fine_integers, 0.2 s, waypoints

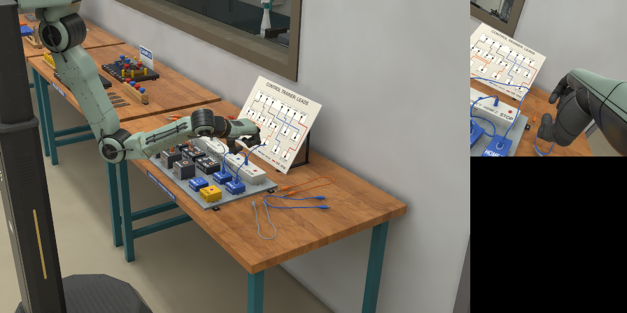R 582 -311 213, 38 17 -91, 93 -4 38, 13, tips 22 33 129, 23 80 131, 8 52 90, -13 48 80. Base. Camera -429 -1843 1078, 48 76 -44, 85 -53 1
58224,-31107,21323,20848,20661,6018,1349,2230,3339,12893,2304,7960,13052,775,5235,8989,-1345,4843,7976,0,0,0

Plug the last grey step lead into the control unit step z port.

57966,-33582,19014,22631,20012,6617,1343,2232,3322,12895,2309,7964,13051,779,5217,8958,-1343,4843,7986,9,0,1
